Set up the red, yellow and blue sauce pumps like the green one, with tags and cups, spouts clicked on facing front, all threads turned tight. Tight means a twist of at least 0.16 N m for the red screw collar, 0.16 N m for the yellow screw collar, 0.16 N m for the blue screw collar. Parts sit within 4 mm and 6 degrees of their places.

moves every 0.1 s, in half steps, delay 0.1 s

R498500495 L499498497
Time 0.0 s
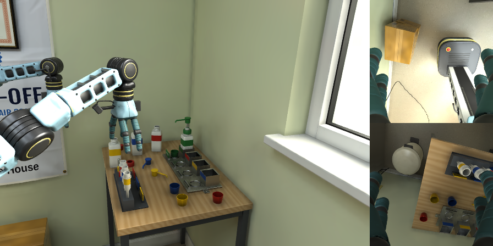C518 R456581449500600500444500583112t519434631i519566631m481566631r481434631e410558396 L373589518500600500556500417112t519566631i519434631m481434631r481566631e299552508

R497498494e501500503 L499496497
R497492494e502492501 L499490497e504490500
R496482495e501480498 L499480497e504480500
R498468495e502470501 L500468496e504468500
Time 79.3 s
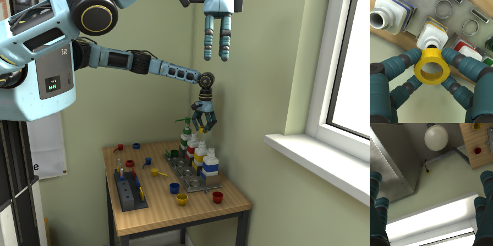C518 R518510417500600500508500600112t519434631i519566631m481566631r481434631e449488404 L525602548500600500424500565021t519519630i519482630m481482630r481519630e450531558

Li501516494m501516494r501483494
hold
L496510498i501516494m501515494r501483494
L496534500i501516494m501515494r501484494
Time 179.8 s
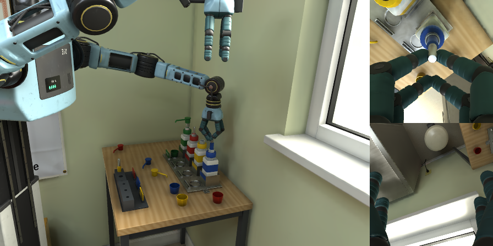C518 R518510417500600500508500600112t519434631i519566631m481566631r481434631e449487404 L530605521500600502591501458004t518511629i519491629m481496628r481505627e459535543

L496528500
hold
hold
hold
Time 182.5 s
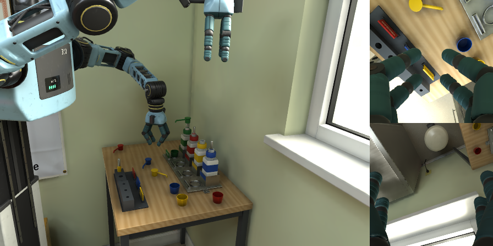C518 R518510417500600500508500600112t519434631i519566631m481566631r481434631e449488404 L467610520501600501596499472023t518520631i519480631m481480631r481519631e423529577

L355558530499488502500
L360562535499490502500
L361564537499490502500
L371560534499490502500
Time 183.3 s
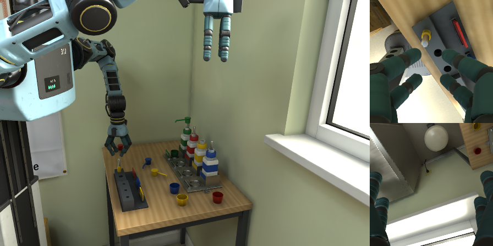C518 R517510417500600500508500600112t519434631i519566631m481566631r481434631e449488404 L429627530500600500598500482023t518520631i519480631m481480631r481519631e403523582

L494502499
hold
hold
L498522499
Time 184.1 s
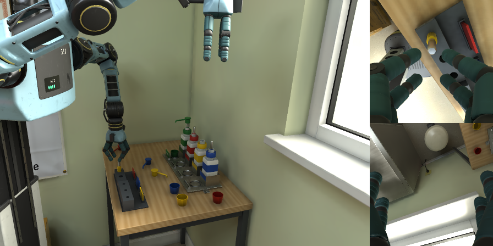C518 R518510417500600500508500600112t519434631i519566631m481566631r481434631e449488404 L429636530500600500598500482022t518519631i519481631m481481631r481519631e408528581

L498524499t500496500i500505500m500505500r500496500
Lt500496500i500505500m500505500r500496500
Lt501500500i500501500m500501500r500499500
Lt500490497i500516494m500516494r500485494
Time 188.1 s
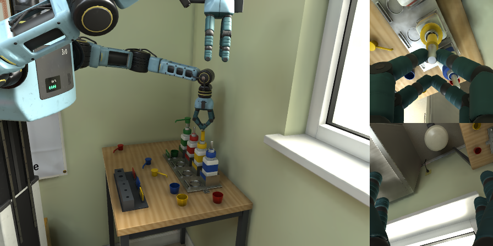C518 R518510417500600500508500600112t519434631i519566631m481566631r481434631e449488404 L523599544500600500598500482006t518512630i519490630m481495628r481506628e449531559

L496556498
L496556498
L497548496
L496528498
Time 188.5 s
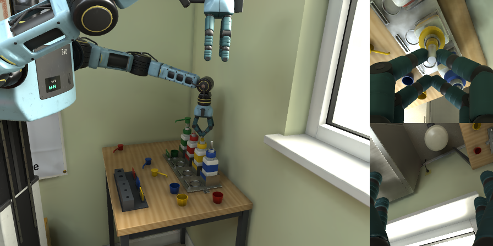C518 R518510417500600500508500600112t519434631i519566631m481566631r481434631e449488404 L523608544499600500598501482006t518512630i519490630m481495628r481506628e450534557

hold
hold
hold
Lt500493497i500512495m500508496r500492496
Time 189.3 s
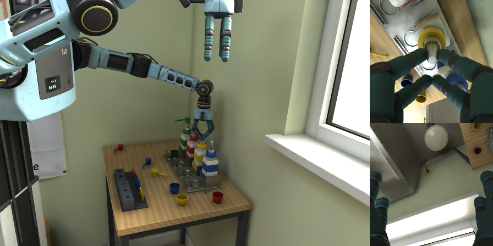C518 R518510417500600500508500600112t519434631i519566631m481566631r481434631e449488404 L523610544500600500598500482011t518514630i519487631m481493629r481509628e450535557

hold
L497498496i500496500m500494501r500505501
Lt500501501m500493502r500506502
L497484496t500502501i500497500m500493502r500506502
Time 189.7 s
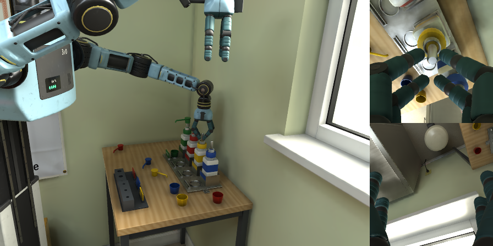C518 R518510417500600500508500600112t519434631i519566631m481566631r481434631e449488404 L523610544500600500598500482017t518517630i519483631m481488629r481513629e450535557

L496458498m500495502r500505502
L476446490500518500500t500498500i500503499m500502500r500499500
L441458474500550500500t500491497i500515495m500514495r500487495
L404480459501584503500t500496499i500506498m500507498r500494498
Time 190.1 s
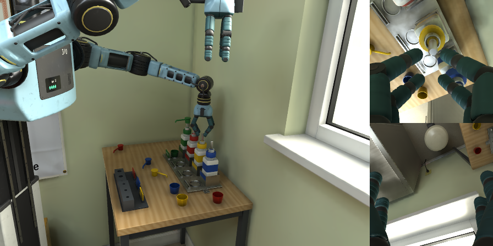C518 R518510417500600500508500600112t519434631i519566631m481566631r481434631e449488404 L521604543500600501596500474013t518515630i519486630m481487630r481514630e447532561

L379496450499608502500t500489495i500516493m500516492r500483493
L366508450499620502500t500504502i500493503m500492503r500507503e432484557
L362518452499624502500
L364530458499626502500
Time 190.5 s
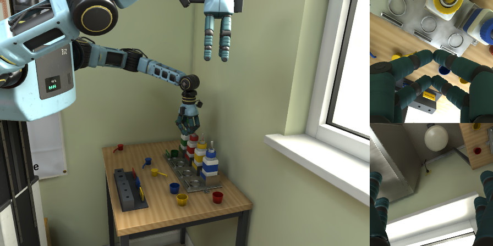C518 R518510417500600500508500600112t519434631i519566631m481566631r481434631e449487404 L501604536501600501562501422008t518513630i519489629m481489629r481511629e435529571

L366540463499626502500i500495502
L367552473498626504500
L370560481498626504500
L372572489498624504500
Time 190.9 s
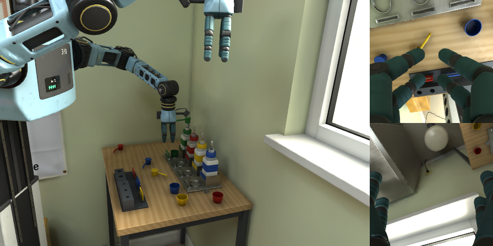C518 R518510417500600500508500600112t519434631i519566631m481566631r481434631e449487403 L480612531501600501497501400015t518516631i519484631m481485631r481516631e425529577

L374580495499624502500
L377588501499624502500
L377592506499624502500
L388588507499614502500
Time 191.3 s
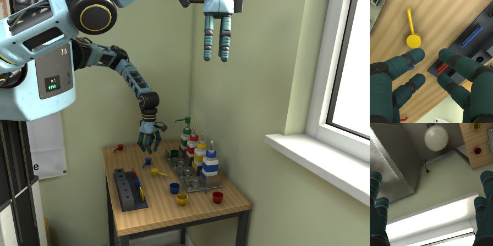C518 R518510417500600500508500600112t519434631i519566631m481566631r481434631e449487404 L460626531501600500433501426015t518516631i519484631m481484631r481516631e417530579

L404576506499598502500
L430554504500572500500
L459530501500542500500
hold
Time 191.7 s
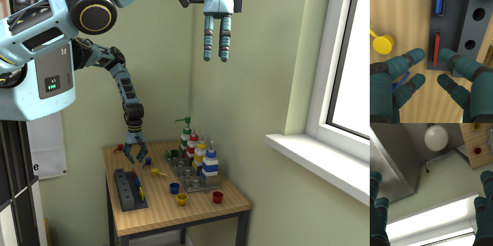C518 R518510417500600500508500600112t519434631i519566631m481566631r481434631e449487404 L447637532500600500406500465015t518516631i519484631m481484631r481516631e415531580

hold
hold
hold
R495504497e501508503 L498502499
R493516496e501518503 L498514499e505512498
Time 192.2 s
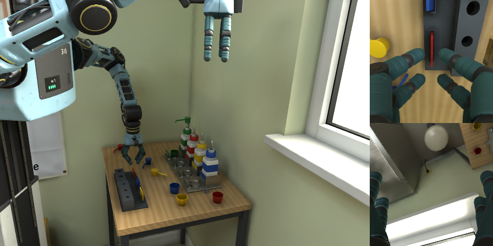C518 R518511417500600500508500600112t519434631i519566631m481566631r481434631e449487404 L447637532500600500406500467015t518516631i519484631m481484631r481516631e415532580

R493528496e501530503 L498526499e505526498
R493532496e500536500 L498530499e504532500
R495524497e502528501 L498522499e502524501
hold
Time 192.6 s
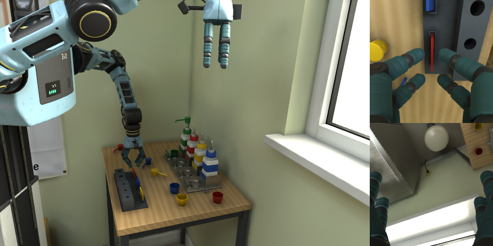C518 R518515417500600500508500600112t519434631i519566631m481566631r481434631e449492404 L447642532500600500406500466015t518516631i519484631m481484631r481516631e415536580

hold
hold
L498520495
L498540495
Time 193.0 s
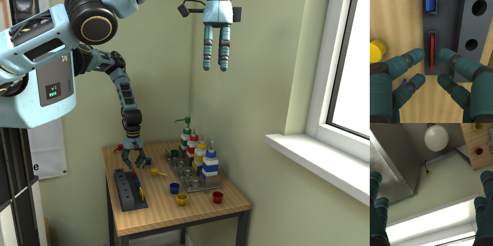C518 R518515417500600500508500600112t519434631i519566631m481566631r481434631e449493404 L447643532500600500406500466015t518516631i519484631m481484631r481516631e416536579

L498552495
L497550496t500495500i500505500m500505500r500495500
L497536496
L496520498t500495500i500505500m500505500
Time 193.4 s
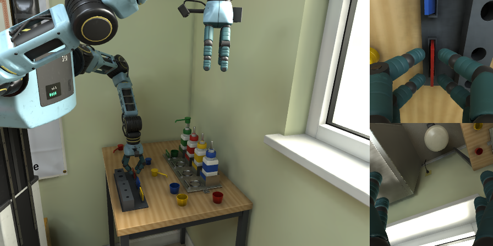C518 R518516417500600500508500600112t519434631i519566631m481566631r481434631e449493404 L447651531500600500406500466009t518513631i519487631m481487631r481513631e420541577

L498508499t500495500i500505500m500505500r500495500
Lt500495500i500505500m500505500r500495500
Lt500495500i500505500m500505500r500495500
Lt500499500i500501500m500501500r500499500
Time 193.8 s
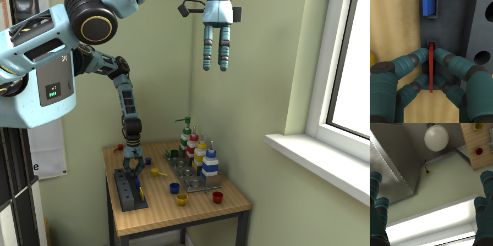C518 R518515417500600500508500600112t519434631i519566631m481566631r481434631e449493404 L447652531500600500406500466001t518508632i519491632m481491632r481509632e420541577

Lt500495497i500508496m500508496r500493496
Lt500490495i500515492m500515492r500486493
Lt500487493i500520489m500520489r500481490
L496496498
L497476496
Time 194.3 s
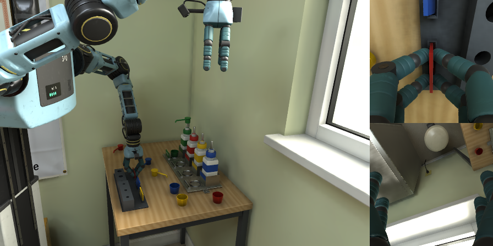C518 R518516417500600500508500600112t519434631i519566631m481566631r481434631e449493404 L447652532500600500406500466000t518507631i519492631m481493631r481508631e420541577

L500456500500494500500i500518490m500518490
L512440507500466500500
L525438517500432500500
L541452529500400500500
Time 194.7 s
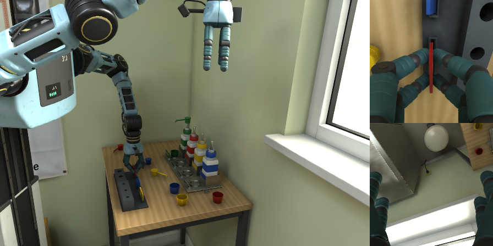C518 R518515417500600500508500600112t519434631i519566631m481566631r481434631e449493404 L448645532500600500409500458000t518507631i519492631m481493631r481508631e417537579

L554470540502382501500
L561486543502372501500
L564492545500370500500
L564494545500368500500
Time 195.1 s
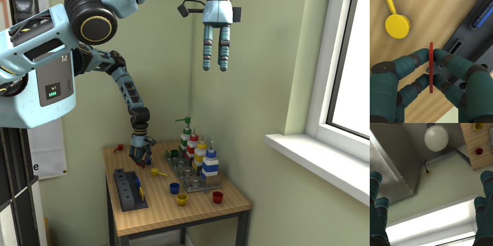C518 R518515417500600500508500600112t519434631i519566631m481566631r481434631e449493404 L456641538499600500454500411000t518507631i519492631m481493631r481508631e416536579

L564496545500368500500
L563498547500368500500
L563500544500368500500
L563502544501370498500e528506490
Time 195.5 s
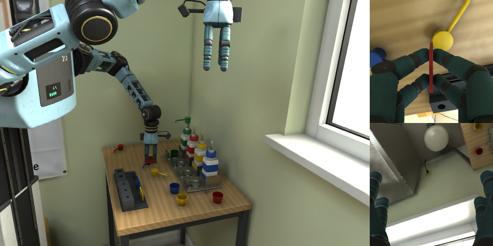C518 R518515417500600500508500600112t519434631i519566631m481566631r481434631e449493404 L467640546499600499527499404000t518507631i519492631m481493631r481508631e418537579

L563504544501370498500
L564508545501370498500
L562510546501368498500
L563512544501368498500
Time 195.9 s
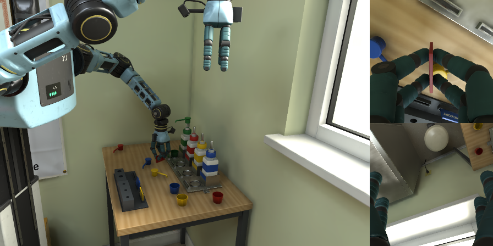C518 R518515417500600500508500600112t519434631i519566631m481566631r481434631e449492403 L478641554500600498585499447000t518507631i519492631m481493631r481508631e423538576

L561512543501370498500
L552510539501386498500
L542506531501406498500
L526504518501440498500
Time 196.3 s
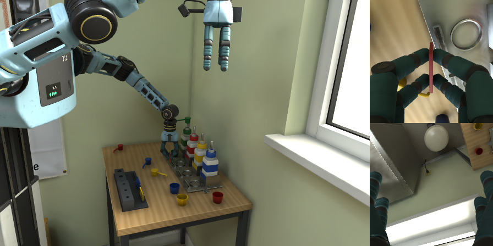C518 R518515417500600500508500600112t519434631i519566631m481566631r481434631e449492403 L488644561501600499599499515000t518507631i519492631m481493631r481508631e428542573

hold
hold
L498498499
hold
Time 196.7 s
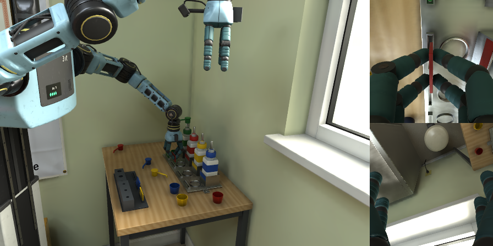C518 R518515417500600500508500600112t519434631i519566631m481566631r481434631e449492403 L491644563502600499594499534000t518507631i519492631m481493631r481508631e429543573

hold
L496516498
L496534500501502503500
L494544499
L496538500
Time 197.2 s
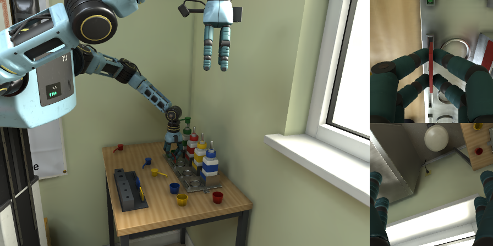C518 R518515417500600500508500600112t519434631i519566631m481566631r481434631e449492403 L490648563501600499594499533000t518507631i519492631m481493631r481508631e431545571

L496524498
L498510499500500500500
hold
hold
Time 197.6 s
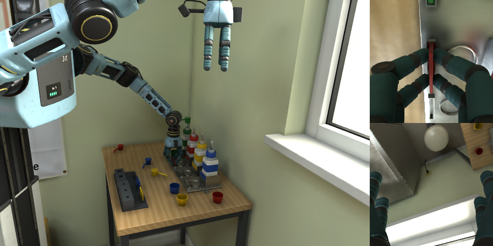C518 R518515417500600500508500600112t519434631i519566631m481566631r481434631e449492403 L490652563500600499595500533000t518507630i519492631m481493631r481508631e432547570

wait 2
Lt500494498i500510496m500509496r500491496
Lt500501500i500500501m500500501r500501500
Lt500502500i500498500m500498500r500502500
Lt500504500i500496500m500496500r500504500
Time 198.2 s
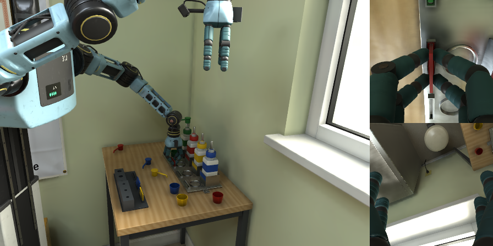C518 R518515417500600500508500600112t519434631i519566631m481566631r481434631e449492403 L490652563500600499595500533002t518509631i519491631m481491631r481509631e432547570

Lt500506500i500494499m500494499r500506500
Lt500506500i500494500m500494500r500506500
Lt500504500i500496500r500504500
Lm500498500r500501500
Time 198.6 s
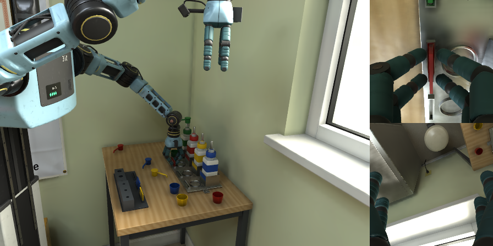C518 R518515417500600500508500600112t519434631i519566631m481566631r481434631e449492403 L490652563500600499595500533013t518515631i519485631m481486631r481515631e432547570

L496486498
L496466498
L492440489t500501500i500499500m500499500r500501500
L481418472
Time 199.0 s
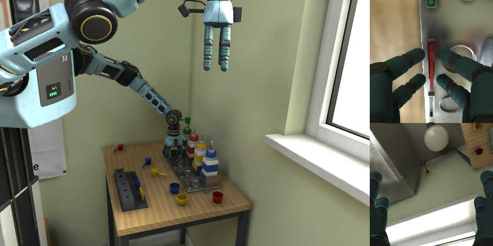C518 R518515417500600500508500600112t519434631i519566631m481566631r481434631e449492403 L490648563500600499595500533014t518515631i519485631m481485631r481515631e430545572

L460424443
L438450411
L420482386e482482513
L413500373
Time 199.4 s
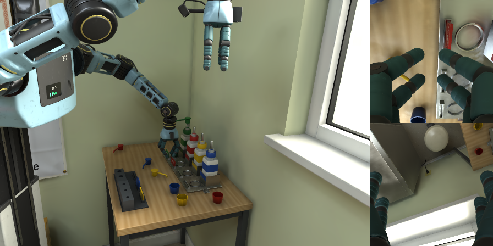C518 R518515417500600500508500600112t519434631i519566631m481566631r481434631e449492403 L482638551501600500594499533016t518516631i519484631m481484631r481516631e424539576

L411508369499498502500
L409510368
L408512370
L408512370
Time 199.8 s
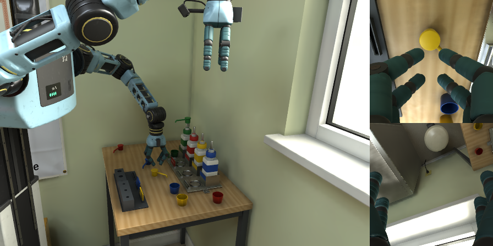C518 R518515417500600500508500600112t519434631i519566631m481566631r481434631e449493404 L468640531500600500594500534016t518516631i519484631m481484631r481516631e425540575

L415510378500500500500
L426508396
L447506425
L470502457
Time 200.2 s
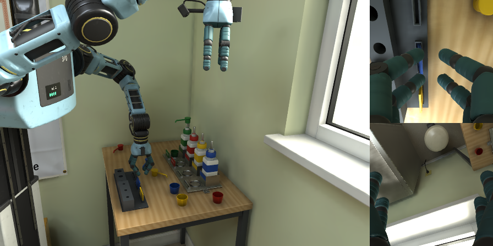C518 R518515417500600500508500600112t519434631i519566631m481566631r481434631e449493404 L456642513501600500594499534016t518516631i519484631m481484631r481516631e429546572

hold
hold
L496500498
hold
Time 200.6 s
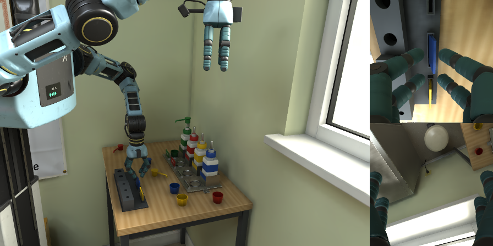C518 R518515417500600500508500600112t519434631i519566631m481566631r481434631e449493404 L454642511500600500594500534016t518516631i519484631m481484631r481516631e429547571

L499502497
L503520499
L504538500
L504552502e516520482
L502550501t500495500i500505500m500505500r500495500
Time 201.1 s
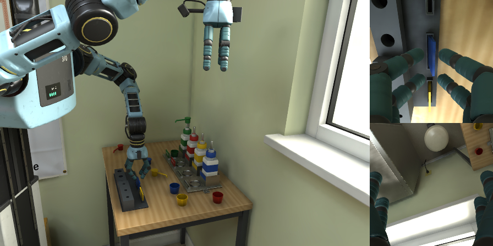C518 R518515417500600500508500600112t519434631i519566631m481566631r481434631e449493404 L455646511500600500594500534016t518516631i519484631m481484631r481516631e431550569

L502536501
L498520499i500505500m500505500
L498508499t500495500i500505500m500505500r500495500
Lt500495500i500505500m500505500r500495500
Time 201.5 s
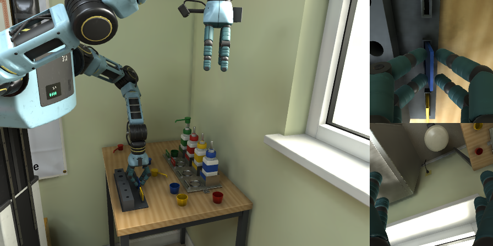C518 R518515417500600500508500600112t519434631i519566631m481566631r481434631e449492404 L455652511500600500594500534007t518511631i519488631m481489631r481512631e432551568

Lt500495500i500503500m500500499r500495500
Lt500495500i500499500m500499500r500495500
Lt500498499i500505498m500505498r500496498
Lt500494497i500514494m500514495r500490495
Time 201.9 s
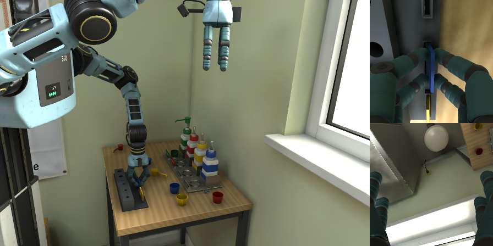C518 R518515417500600500508500600112t519434631i519566631m481566631r481434631e449492404 L455652511500600500594500534002t518507632i519489632m481489631r481507631e432551568

Lt500490494i500522489m500522490r500485491
L499496497t500489494i500522489r500483491
L499478497i500520490m500520490
L503458499500504500500r500483491
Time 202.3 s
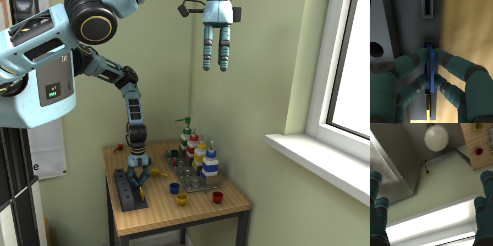C518 R518515417500600500508500600112t519434631i519566631m481566631r481434631e449492404 L455652511500600500594500534000t518506630i519492631m481492631r481507631e432551568

L515440501500534500500
L530438502500568500500
L548452503500602500500
L563470504500618500500
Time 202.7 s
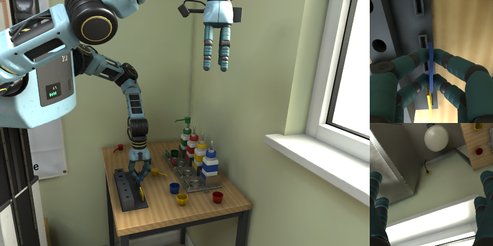C518 R518515417500600500508500600112t519434631i519566631m481566631r481434631e449492404 L458643511500600500599500512000t518506630i519492631m481492631r481506631e432546570

L572484504500628500500e539482482
Re501502503 L577490504500630500500
L577494504500632500500
L576496506500632500500
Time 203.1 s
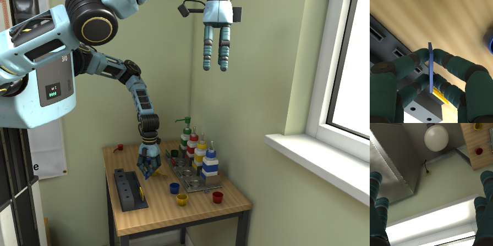C518 R518516417500600500508500600112t519434631i519566631m481566631r481434631e449493404 L470641512499600500583500445000t518506630i519492631m481492631r481506631e438544567

L576498506500632500500
L574500505501634498500
L576502506501634498500
L574504505501634498500
